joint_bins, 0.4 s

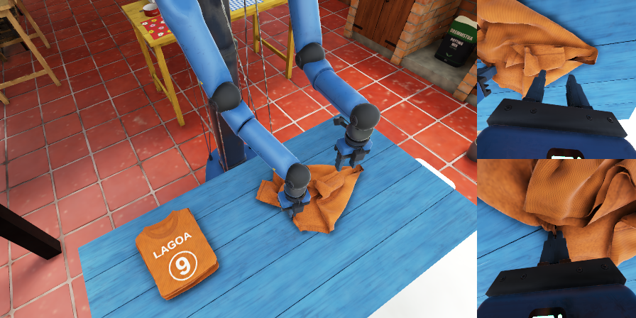R joints -11 26 48 0 -73 28, 560 -126 795, 1 0 -100, 30 95 0, 3. L joints -14 24 72 0 -96 -6, 567 92 912, 0 0 -100, 35 94 0, 41. Torso joints 789. Base. Camera 862 -468 1676, -55 28 -79, 54 84 -7

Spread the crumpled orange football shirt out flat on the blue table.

132 127 131 136 127 121 1 124 131 122 128 131 132 112 128 128 128 128
